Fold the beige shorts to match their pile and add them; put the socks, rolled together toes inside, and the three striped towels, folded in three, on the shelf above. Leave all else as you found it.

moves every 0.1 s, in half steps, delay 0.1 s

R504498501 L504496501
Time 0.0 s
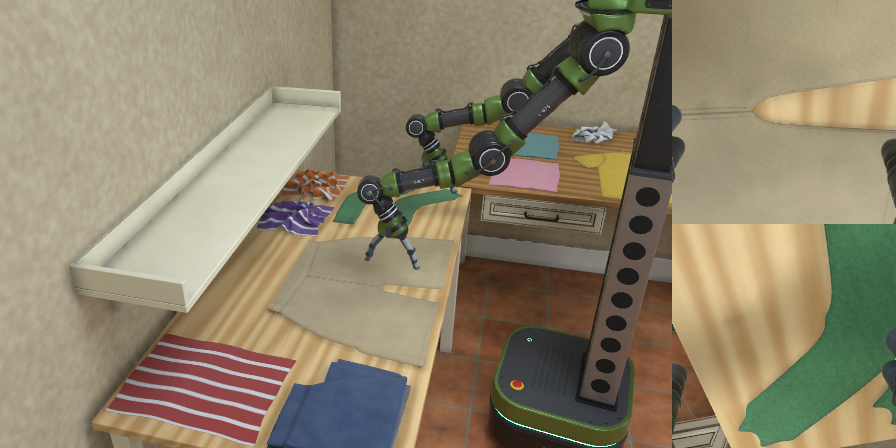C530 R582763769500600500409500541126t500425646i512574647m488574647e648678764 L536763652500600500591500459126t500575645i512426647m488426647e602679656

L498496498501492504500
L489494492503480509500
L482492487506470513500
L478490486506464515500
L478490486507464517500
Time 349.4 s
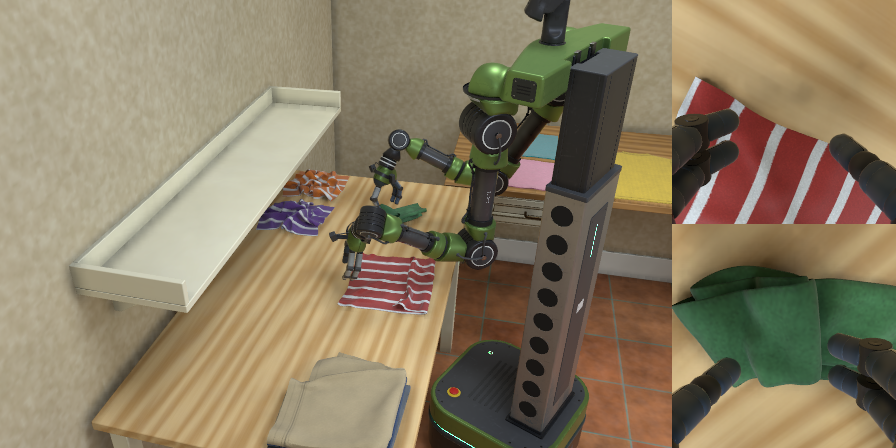C530 R540770752507600505579491560061t500461646i512538646m488538646e630741740 L503768650474596507488489599060t500539646i512463647m488462647e597750646

R504522501498500502500
R502522500
R502520500500500502500
R502520500
R502518500
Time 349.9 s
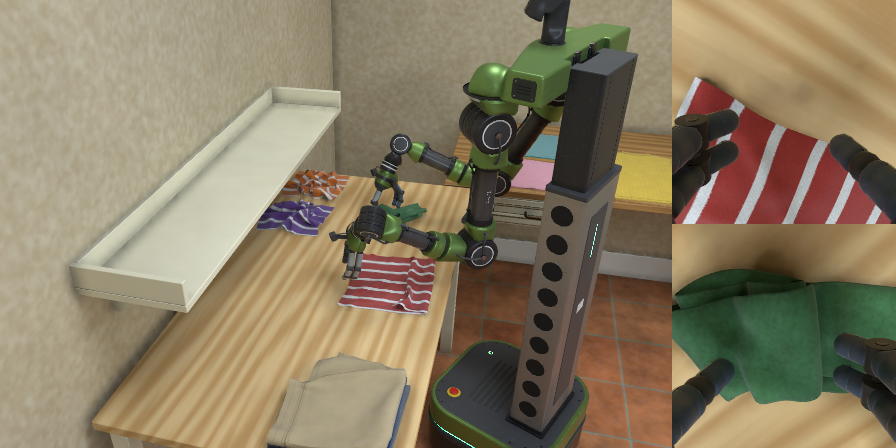C530 R540775753506600504580493560066t500458646i512541646m488540646e631741740 L503768650474596507488489599060t500539646i512463647m488462647e597750646

R504516501
R504516501
R502516500
hold
hold
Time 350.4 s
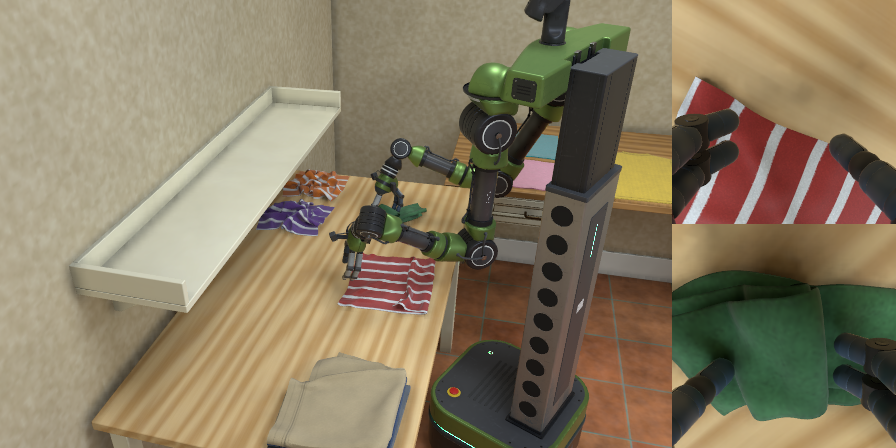C530 R540779753506600504580493560066t500458646i512541646m488540646e633742739 L503768650474596507488489599060t500539646i512463647m488462647e597750646

hold
R504500501m500499500
Rt500504499i500497500m500497500
R504500501500500498500t500503500
R504498501t500505500i500495500m500495500
R504498501503500496500t500505500i500495500m500495500
Rt500505500i500495500m500495500
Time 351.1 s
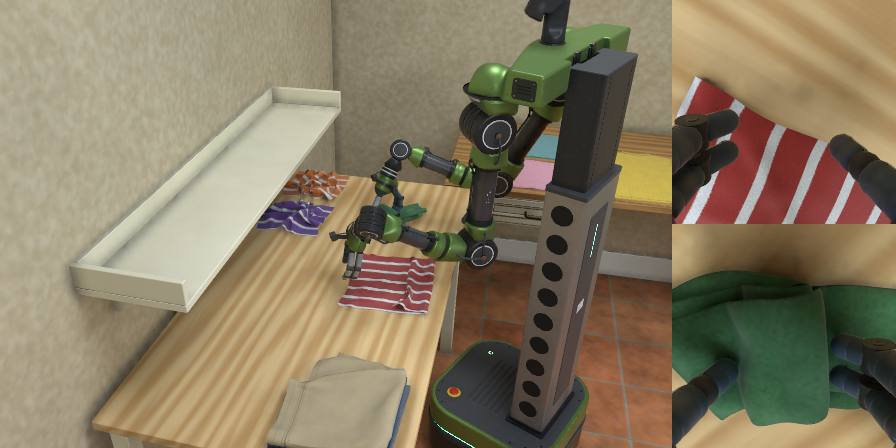C530 R540780753506600505580492560060t500461645i512538646m488537646e633742739 L503768650474596507488489599060t500539646i512463647m488462647e597750646

R504498501502500498500t500505500i500495500m500495500
R504500501502500498500t500505500i500495500m500495500
Rt500505500i500495500m500495500
R504500501502500498500t500505500i500495500m500496500
R504498501503500496500t500505500i500495500m500495500
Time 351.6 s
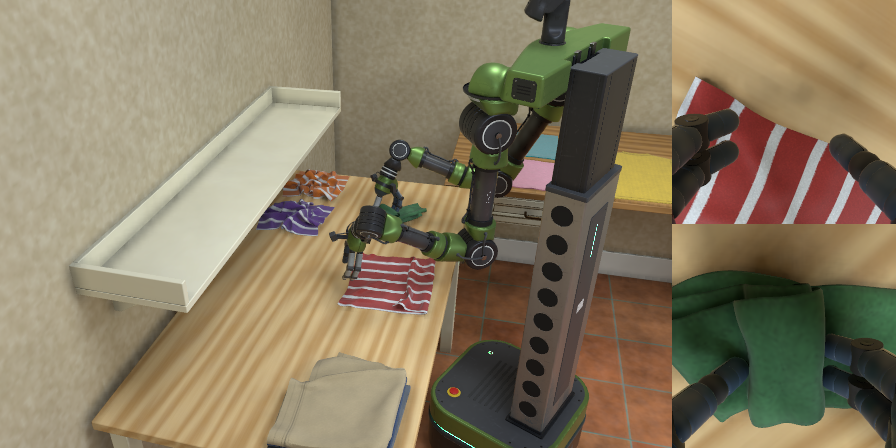C530 R541780753508599506580490560045t500468645i512531646m488530646e632742739 L503768650474596507488489599060t500539646i512463647m488462647e597750646

Rt500505500i500495500m500496500
Rt500505500i500495500m500496500
R504500501500500498500t500505500i500495500m500496500
R504500501502500498500t500505500i500495500m500496500
R504500503503500496500t500505500i500495500m500496500
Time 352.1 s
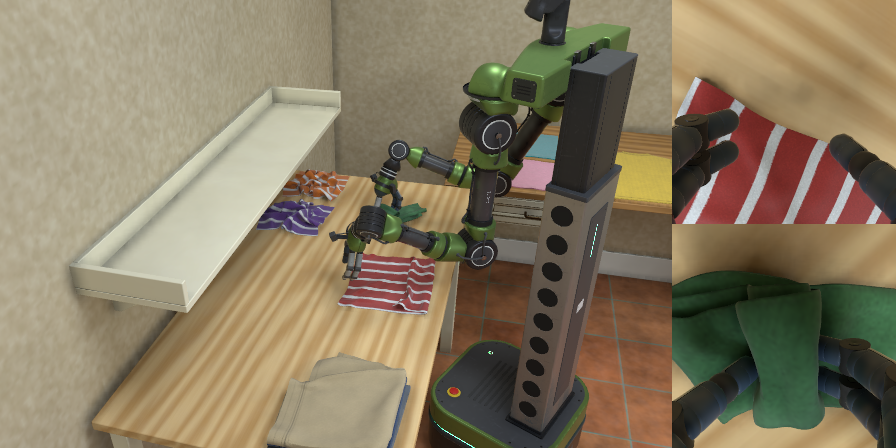C530 R541780753510599508579487559030t500476645i512523646m488523646e631741739 L503768650474596507488489599060t500539646i512463647m488462647e597750646

Rt500505500i500495500m500496500
Rm500496500
Ri500499500m500499500
Rt500506498i500496499m500496499
Rt500510496i500493498m500493498
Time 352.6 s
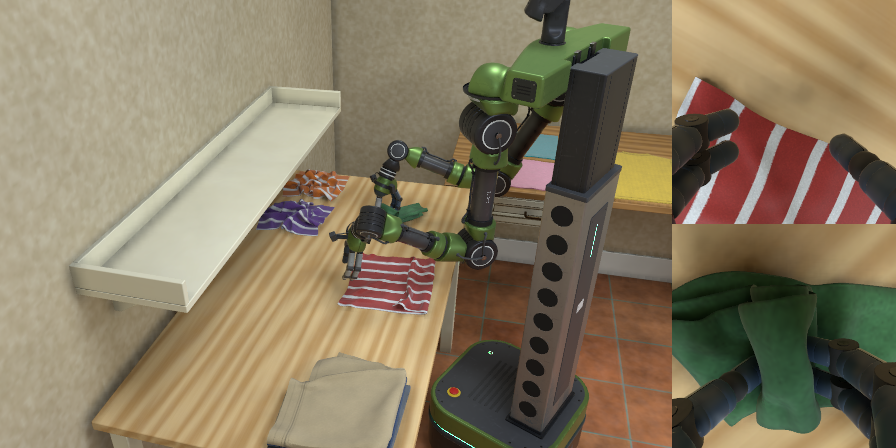C530 R541780753512599509579485559020t500481645i512518646m488519646e631741739 L503768650474596507488489599060t500539646i512463647m488462647e597750646

Rt500510496i500492498m500492498
Rt500508497
Ri500495499m500495499
hold
Rt500505499
Ri500495498
Rt500506498m500495498
hold
Rt500507498
Rm500495499
R504498501500500502500
R506494501492500513500i500494498
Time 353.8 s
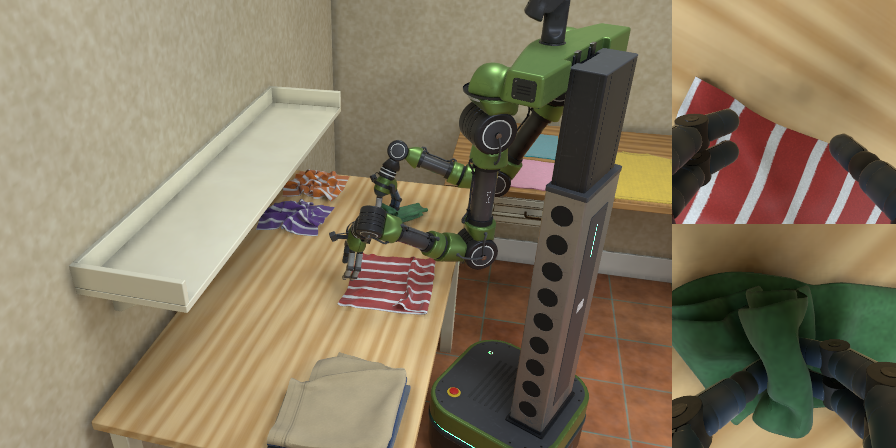C530 R541780753512599509579485559007t500489644i512512645m488514645e631741739 L503768650474596507488489599060t500539646i512463647m488462647e597750646

R508490503482500524500m500494498
R509486505475500533500t500507497
R509484505474502536500
R507484505474502536500
R508486503472500536500
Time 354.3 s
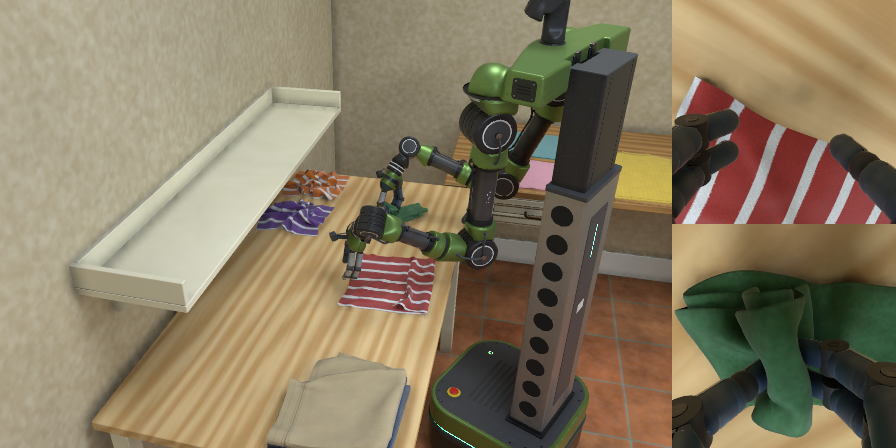C530 R542778754492599494580510559006t500489644i512512645m488513645e639744740 L503768651474596507488489599060t500539646i512463647m488462647e597750646

R507490505472500538500
R507494505472500538500
R508494503472500538500
R508496503472500538500
R508496503472500538500
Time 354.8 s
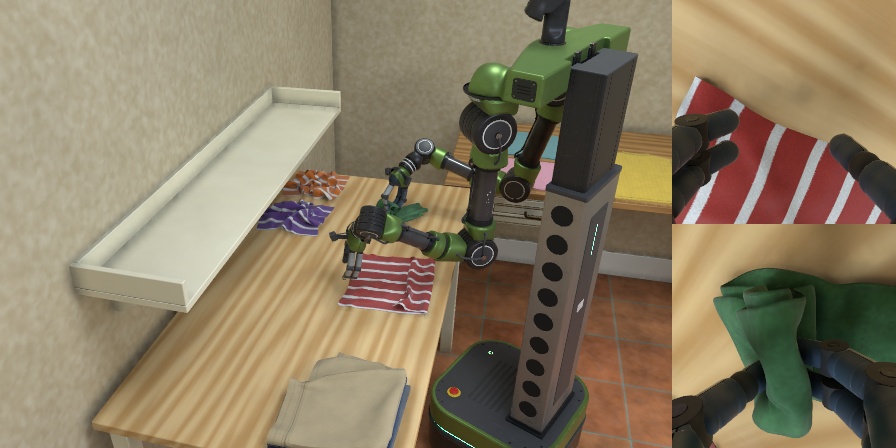C530 R542776754462588471570548552006t500489644i512512645m488513645e652748739 L503768650474596507488489599060t500539646i512463647m488462647e597750646

R507498505472500538500
R506498503472500538500
R506498503472500538500
R506496503472502538500
R506498503472502536500
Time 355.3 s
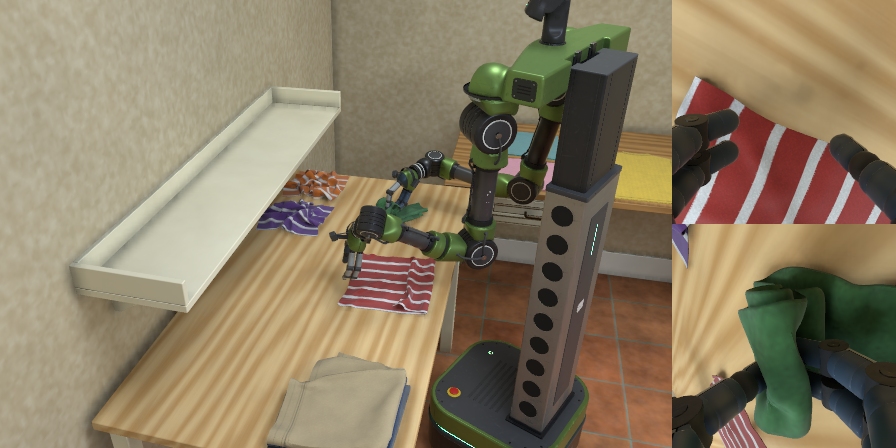C530 R543775754441568456554574540006t500489644i512512645m488513645e657749738 L503768651474596507488489599060t500539646i512463647m488462647e597750646

R506498501472500536500
R506498503474500535500
R509502505484500524500
R513506510495500509500
R515508510502500498500
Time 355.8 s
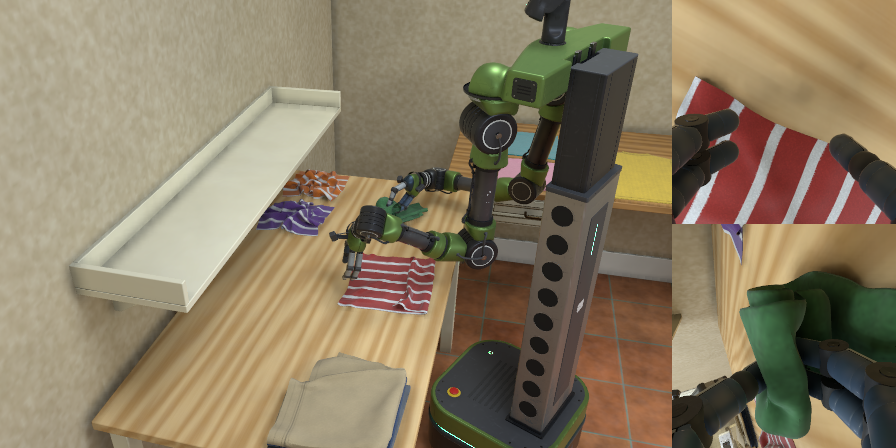C530 R544774755427543447535590526006t500489644i512511645m488512645e658749738 L503768651474596507488489599060t500539646i512463647m488462647e597750646

R517510509505500493500
R515510508508500489500
R515512508511500483500
R513512508513500480500
R511514508515500480500
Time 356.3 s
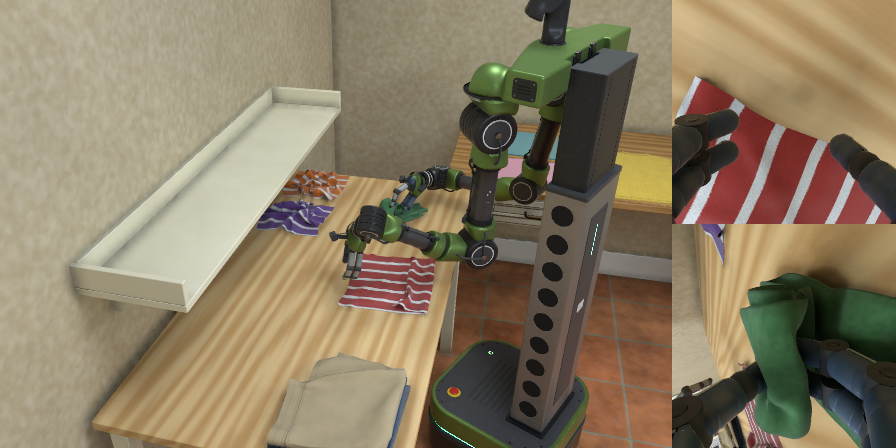C530 R547777757431552449542586530006t500489644i512511645m488512645e659749738 L503768651474596507488489599060t500539646i512463647m488462647e597750646

R509508505
hold
hold
hold
R497502495503500496500
R493504493505498493500
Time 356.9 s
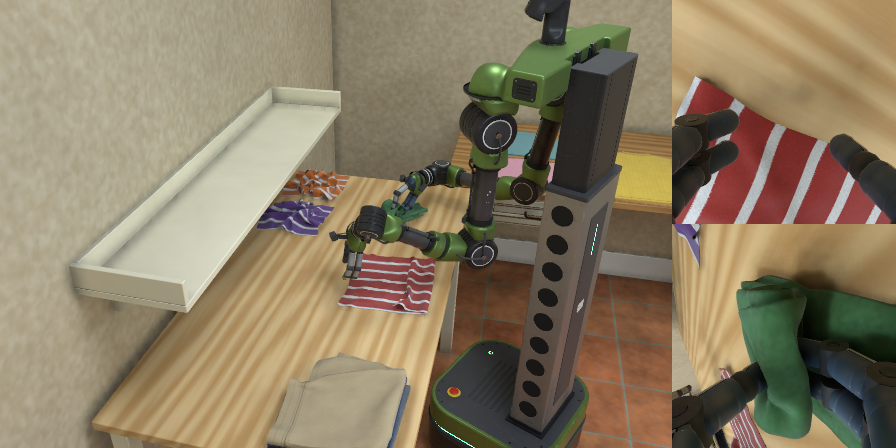C530 R548779758435559452548581535006t500489644i512511645m488512645e659749737 L503768651474596507488489599060t500539646i512463647m488462647e597750646

R491504491507498493500
R491504493507498493500
R487502490
R486500488
R484500485
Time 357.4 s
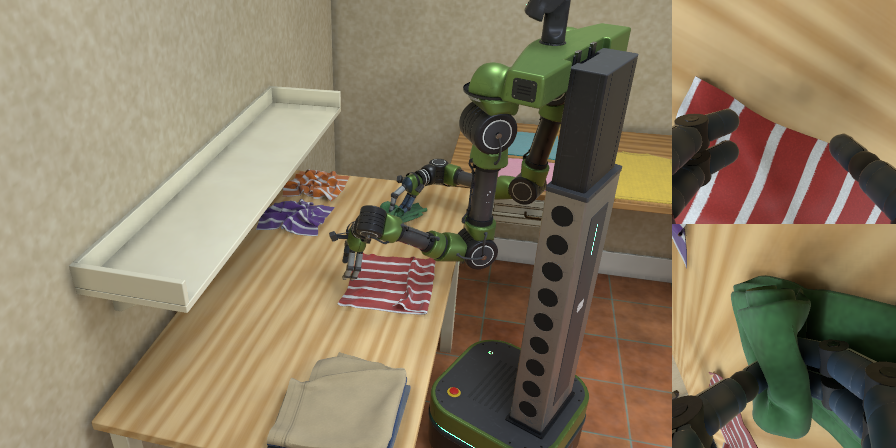C530 R546780757439564454551577539006t500489644i512511645m488512645e658749738 L503768651474596507488489599060t500539646i512463647m488462647e597750646

R484500485
R484498485
R486498488
R491498493
hold
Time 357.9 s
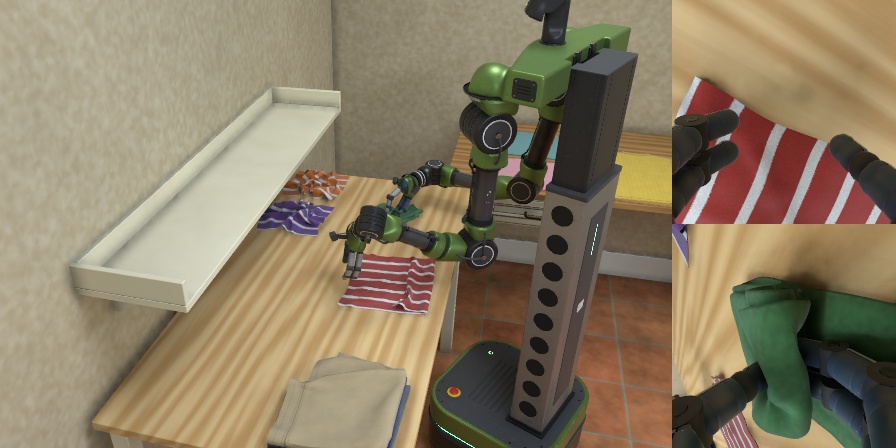C530 R542780754439564454551576539006t500489644i512511645m488512645e656748738 L503768651474596507488489599060t500539646i512463647m488462647e597750646

R500498498
hold
hold
L513494534498504498500t500492500i500508500m500508500
L522490570497508493500t500488500i500512500m500512500
L530488596496512489500t500488500i500512500m500512500
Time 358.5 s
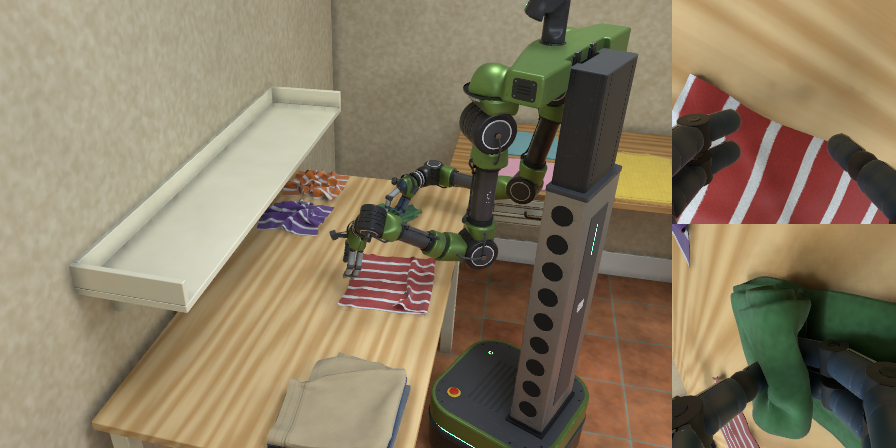C530 R541780753439564454551576539006t500489644i512511645m488512645e656748738 L504768654475597507489490599053t500535646i512466647m488466647e597750646

R502500500 L531486600494512489500t500497499i500503499m500503499
L531486600496512489500t500489497i500509498m500509498
L531486600496510489500t500497500i500502500m500502500
L531486600496510489500t500489497i500509498m500508498
L533488598498512490500t500500501i500501501m500501501
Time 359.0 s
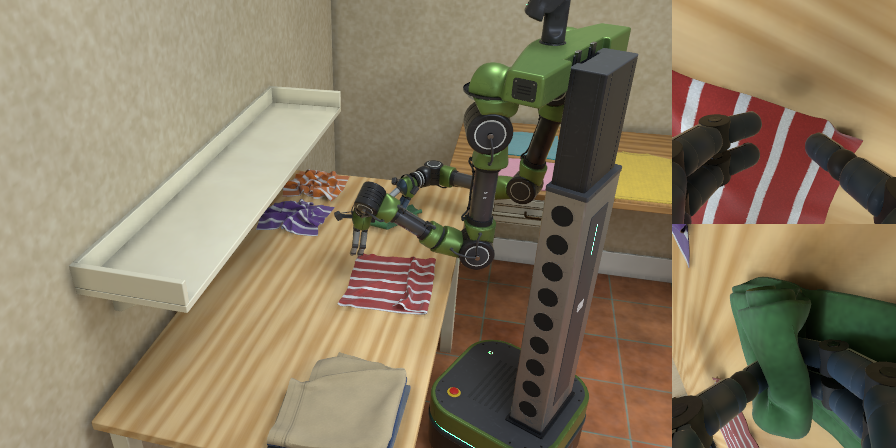C530 R541780753439564454551576539006t500489644i512511645m488512645e656748738 L511765678485599504498496600027t500522644i512478646m488477646e596750646

L548490592499510492500t500498501i500503501m500503501
L566494585503508494500t500500502i500502501m500502501
L577494579505508497500t500497501i500504500m500504500
L580496575506508499500t500496500i500505500m500505500
L580496575506508499500t500495500i500504500
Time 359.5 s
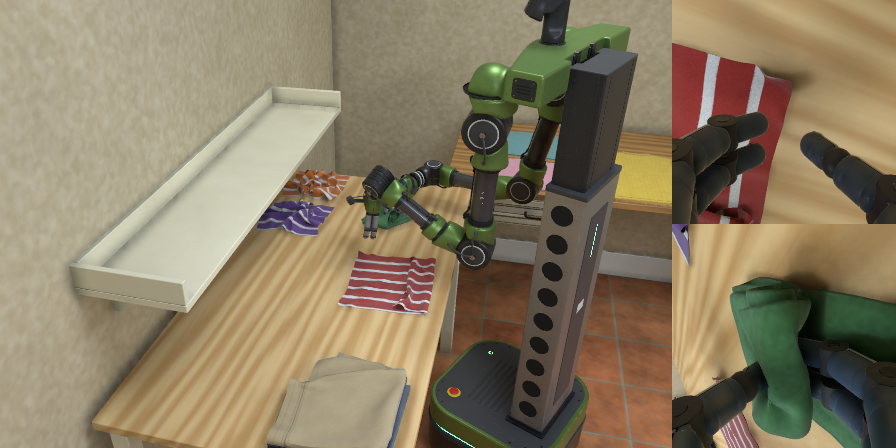C530 R541780753439564454551576539006t500489644i512511645m488512645e656748738 L525763698489599505504495600019t500518645i512483646m488482646e599750645

L580496575507508497500t500495500i500504500m500504500
L579496577507508497500t500496500i500504500m500504500
L579496577507506497500t500495500i500504500m500504500
L579496577507506497500t500495500i500504500m500504500
L579498577506506499500t500495500i500505500m500505500
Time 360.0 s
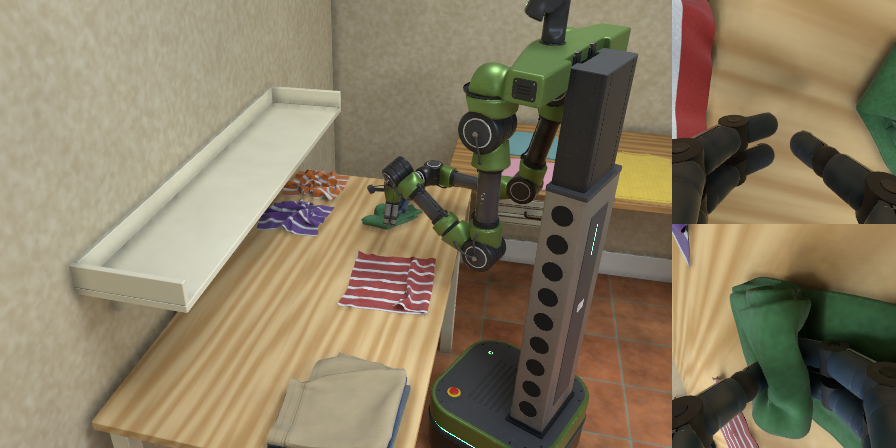C530 R541780753439564454551576539006t500489644i512511645m488512645e656748738 L542763715491599509510492599006t500511645i512488646m488488646e602749641

L574504570512506504500t500495500i500505500m500505500
L569510563517504511500t500496500i500505500m500505500
L566516559522504514500t500497500i500505500m500505500
L564516558524504516500t500496498i500503499m500503499
L562518558524504518500t500487494i500510496m500510496
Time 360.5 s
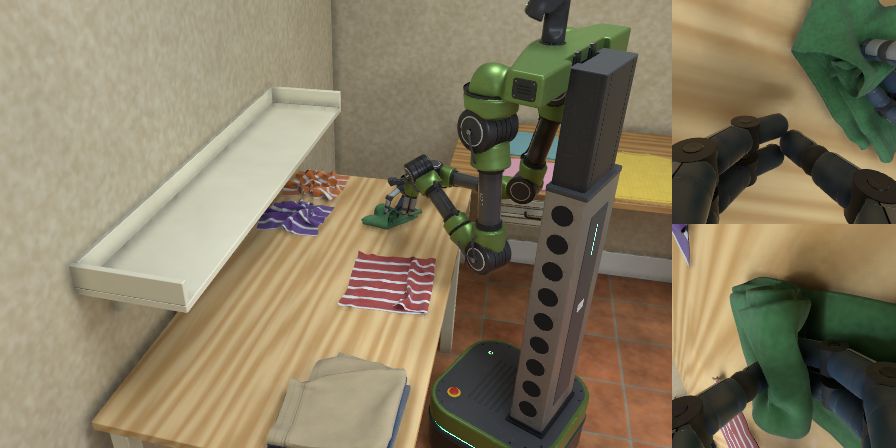C530 R541780753439564454551577539006t500489644i512511645m488512645e656748738 L556765729485597519514483598000t500506645i512494647m488494647e603749636

L562518558522502517500t500479488i500516492m500516492
L562518558522502517500t500480488i500516492m500516492
L560518558522502516500t500488493i500510495m500510495
L535518546522504516500t500495498i500505498m500504498
L509520534520502513500t500501501i500499500m500499500
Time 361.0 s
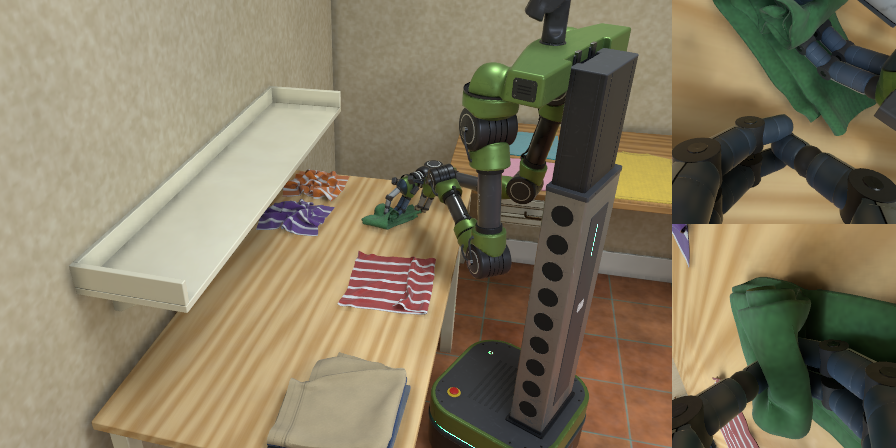C530 R541780753439564454551577539006t500489644i512511645m488512645e656748738 L569768743473590534518470594000t500501643i512497646m488497645e602748628

L490520525518502513500t500501500m500499500
L484520524516502513500t500501500
L482520524516502513500
L482520524516502513500
L484520522516500513500
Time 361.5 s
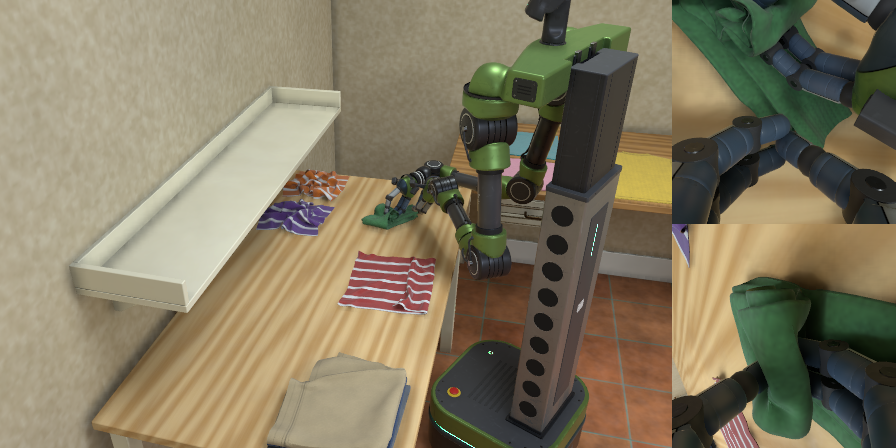C530 R541780753439564454551577539006t500489644i512511645m488512645e656748738 L567773750465582546524460589000t500503644i512495646m488495646e602747625

L485520520514500512500
L490514513
hold
L500500502
L502498500502500500500
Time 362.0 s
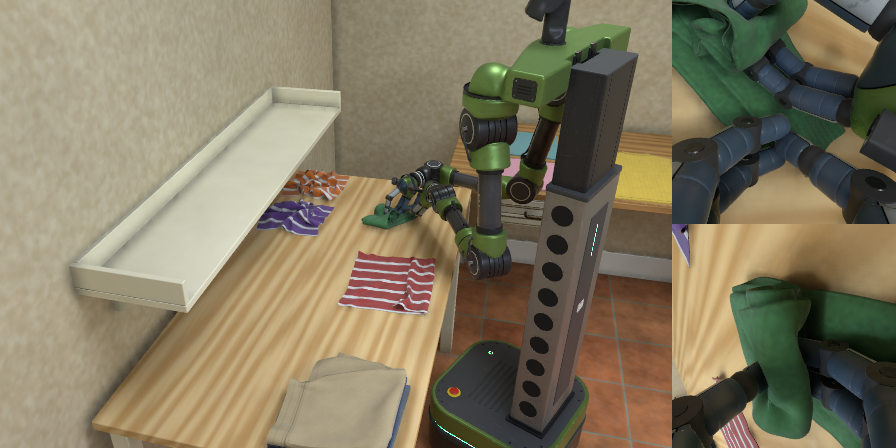C530 R541780753439564454551577539006t500489644i512511645m488512645e656748738 L564776753461576552526455585000t500503644i512495646m488495646e602747625

hold
hold
L502502500499508508500
L502504502498516516500
L504506503497520522500
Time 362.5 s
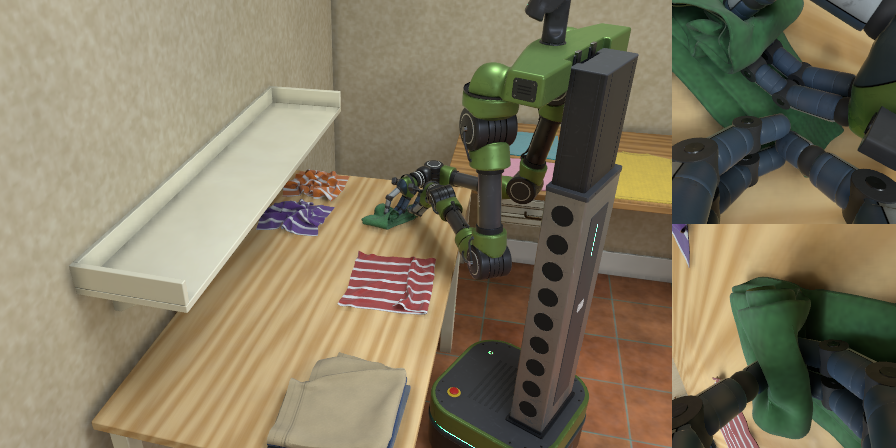C530 R541780753439564454551577539006t500489644i512511645m488512645e656748738 L564776754460574554532456584000t500503644i512495646m488495646e602747625

L504508503496522524500t500499500
L504508503496522524500m500501500
L502508502499522522500
L499508504500514514500
L497510506499508508500
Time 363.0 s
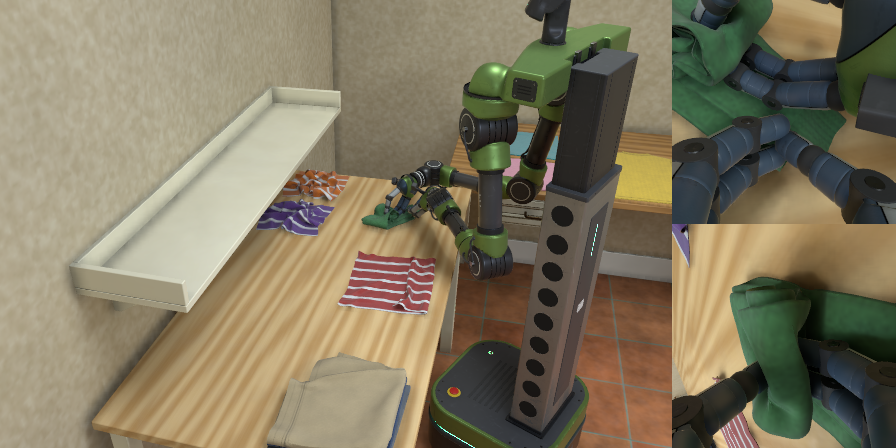C530 R541780753439564454551577539006t500489644i512511645m488512645e656748738 L564778754457569559550464579000t500503644i512495646m488495646e602747625

L497510508
L495508507t500496498i500504498m500504498
Lt500487493i500511495m500511495
Lt500479487i500518491m500518491
L502500498m500517491
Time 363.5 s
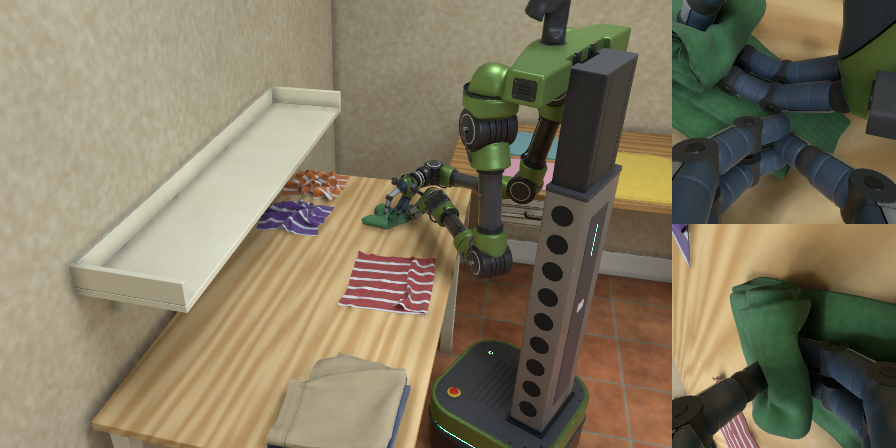C530 R541780753439564454551577539006t500489644i512511645m488512645e656748738 L563780756456568559553466578000t500501643i512496645m488496646e602747626

L502500498
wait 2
L500500500
L500502500
hold
L502504498
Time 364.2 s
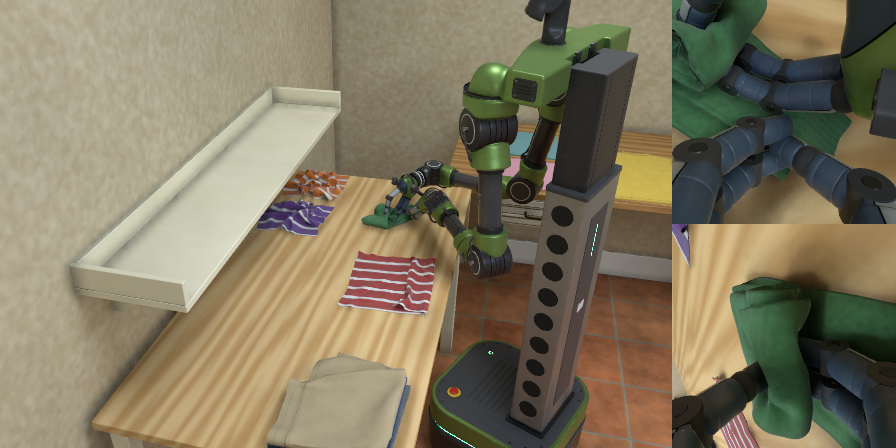C530 R541780753439564454551577539006t500489644i512511645m488512645e656748738 L563781756457568559553466578000t500499642i512498645m488498645e602747627

L502504498
L502504498
L500504498
L500504500
L500504500
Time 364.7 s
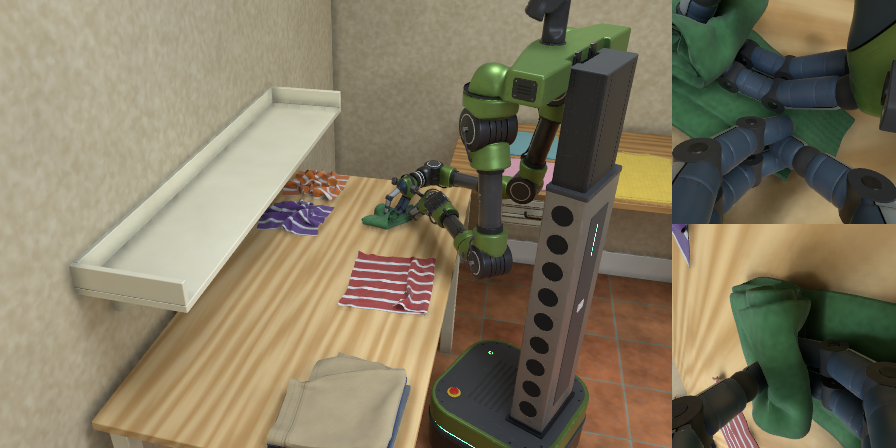C530 R541780753439564454551577539006t500489644i512511645m488512645e656748738 L563782756457568559553466578000t500499642i512498645m488498645e602747626

L502504500
L502504498
hold
L500502498
hold
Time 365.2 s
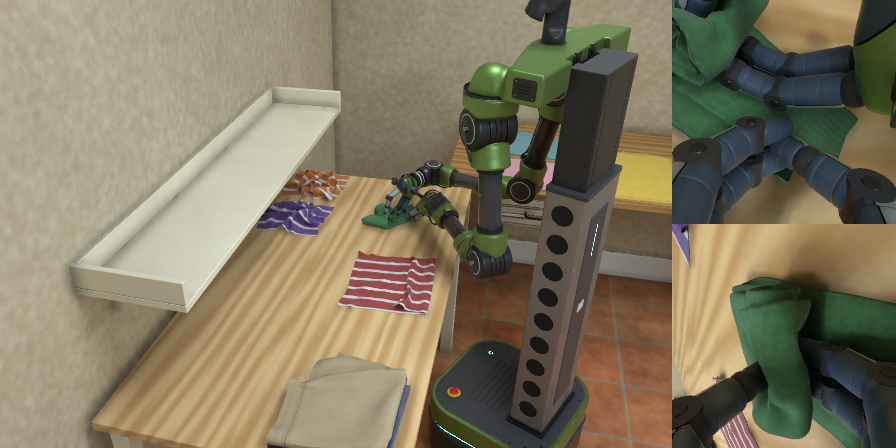C530 R541780753439564454551577539006t500489644i512511645m488512645e656748738 L563782756456568559553466578000t500499642i512498645m488498645e602747627

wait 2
R498496498
R495496495500502500500
R491494493
R491494493498502500500
R489494490
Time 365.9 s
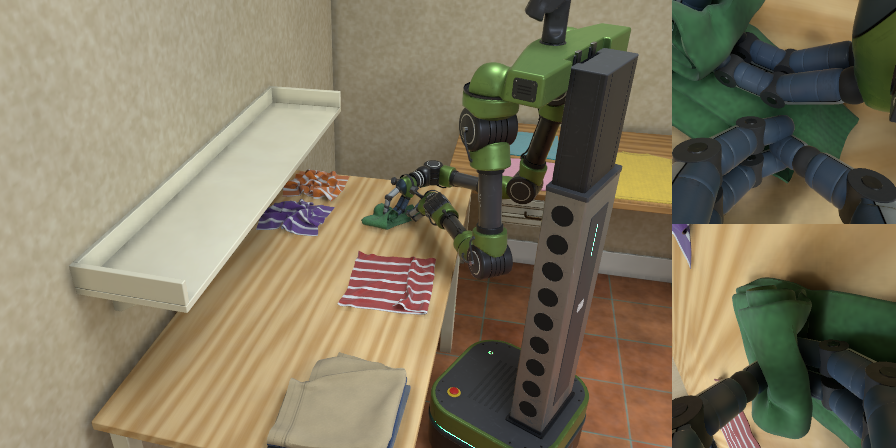C530 R540780753438564455552576538006t500489644i512511645m488512645e656748738 L563783756457568559553466578000t500499642i512498645m488498645e602747627

R489496490
R488498488
R488498488
R488498488
R488498488
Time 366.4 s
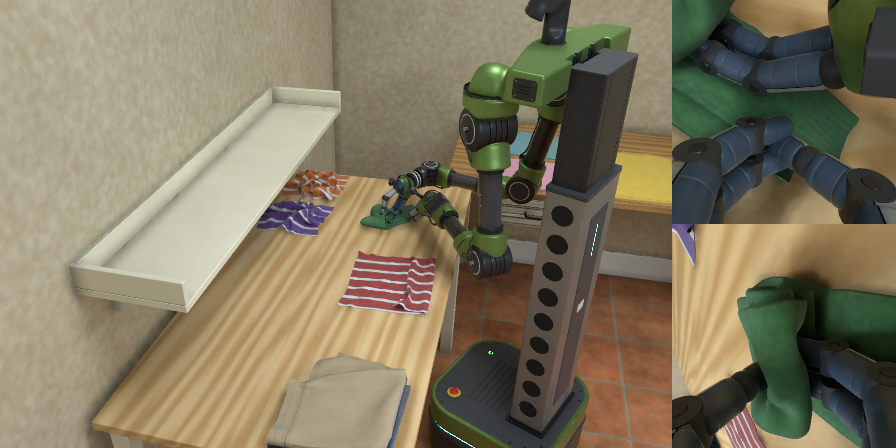C530 R537779750438564454552577538006t500489644i512512645m488512645e654748738 L563783756457568559553466578000t500499642i512498645m488498645e602747627

R488500488
R486500488
R488500488
R488498488
hold
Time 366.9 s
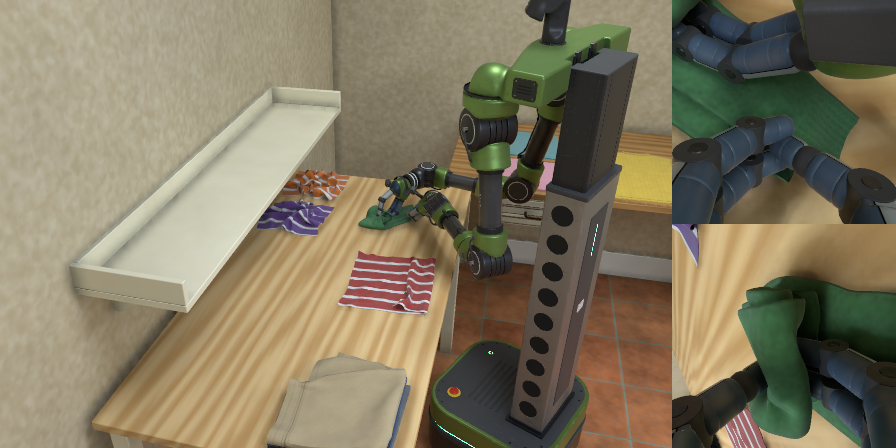C530 R534779748438564454552577538006t500489644i512511645m488512645e653748739 L563783756457568559553466578000t500499642i512498645m488498645e602747627

R497498495
hold
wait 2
R498502498502494498500
R495506495505488497500
R491506493504488499500
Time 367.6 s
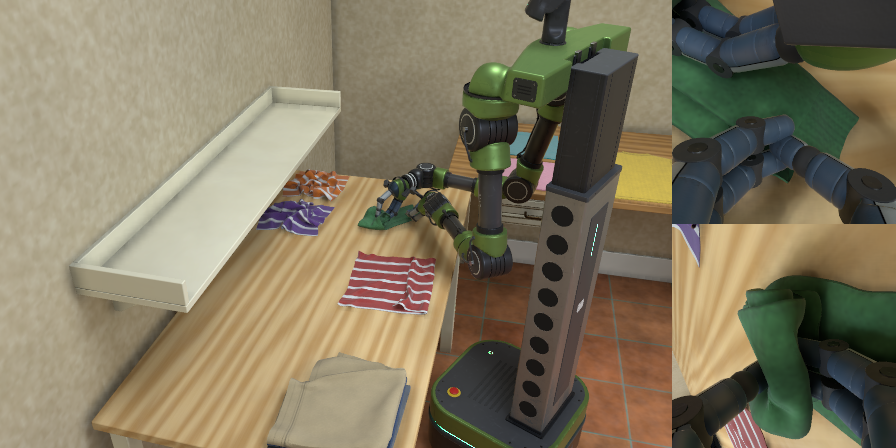C530 R533779747439564454552576538006t500489644i512511645m488512645e652748739 L563783756457568559553466578000t500499642i512498645m488498645e602747627

R489502490502490498500
R490500488
R490498488500496500500
R488500488
R488500488500496500500
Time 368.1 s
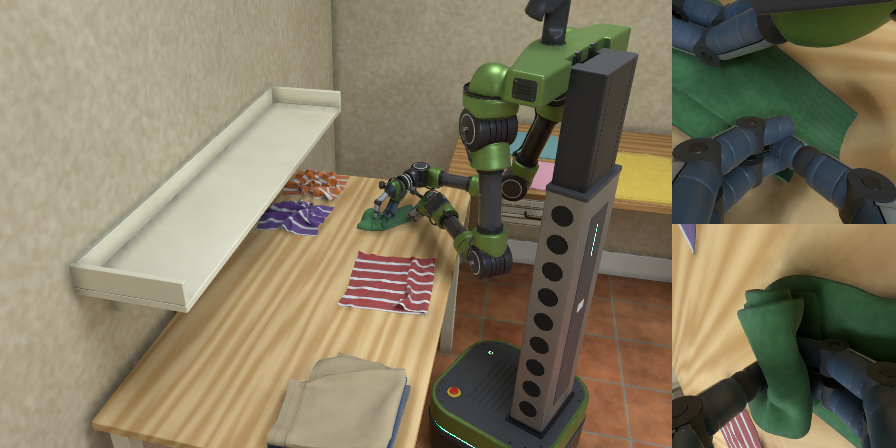C530 R531780745443566451550575543006t500489644i512511645m488512645e647746741 L563783756457568559553466578000t500499642i512498645m488498645e602747626

R488500488500496500500
R488498488500496500500
R488498488
R490498488500496500500
R493500491
